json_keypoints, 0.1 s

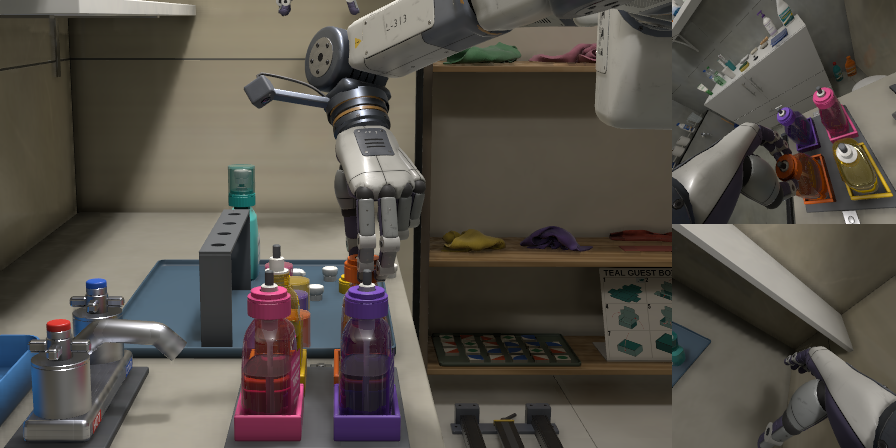R 569 -258 393, 0 0 -100, 100 0 0, 96, tips 15 -12 123, 21 106 124, 4 106 125, -13 107 122, -28 104 102. L 388 462 134, 0 0 -100, 45 -89 0, 30, tips 15 -24 124, 24 -70 125, 6 -68 125, -10 -43 56, -22 -42 51. Base. Camera 244 1483 377, 16 -97 -19, -99 -17 0
{"right": {"points": [569.3, -258.3, 513.2, 511.3, -258.2, 393.2, 627.3, -258.2, 393.2], "thumb": [15.0, -12.0, 123.1], "index": [21.1, 105.6, 124.2], "middle": [4.0, 106.3, 125.3], "ring": [-12.5, 106.7, 121.6], "little": [-28.1, 104.4, 102.2]}, "left": {"points": [388.1, 461.5, 254.0, 399.2, 439.3, 133.9, 376.4, 484.1, 134.1], "thumb": [15.2, -23.7, 124.1], "index": [24.0, -69.5, 125.4], "middle": [6.3, -68.4, 124.7], "ring": [-9.7, -43.1, 55.7], "little": [-21.9, -41.6, 51.0]}, "base": [0.0, 0.0, 0.000]}

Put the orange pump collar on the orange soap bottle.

{"right": {"points": [568.8, -258.2, 513.4, 510.9, -258.1, 393.4, 626.9, -258.1, 393.5], "thumb": [14.9, -12.0, 123.1]}, "left": {"points": [387.7, 462.2, 250.7, 388.9, 444.1, 130.7, 386.3, 479.8, 130.6], "thumb": [18.8, -53.3, 114.1], "index": [22.2, -52.5, 120.4], "middle": [5.8, -55.5, 119.8], "ring": [-9.8, -43.3, 55.5], "little": [-21.4, -41.2, 51.4]}, "base": [0.0, -0.1, 0.000]}
